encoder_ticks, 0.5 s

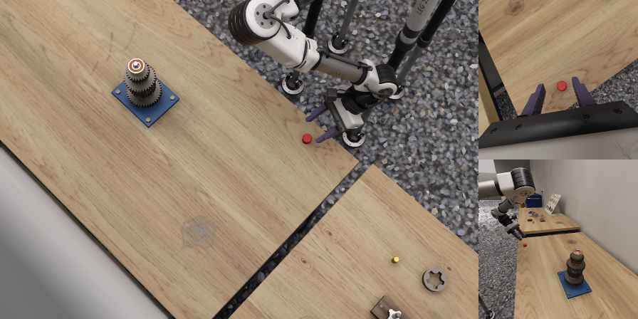R joints 10 105 -118 141 61 -99 -22, 547 165 75, 59 -27 -76, -41 -91 0, 53. Torso joints 669. Base. Camera 1119 390 1528, -24 -20 -95, -69 72 2
2167,3239,706,3658,2741,922,1799,53,669,0,0,2048

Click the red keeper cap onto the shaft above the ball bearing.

2169,3214,656,3635,2687,941,1795,53,669,0,0,2048
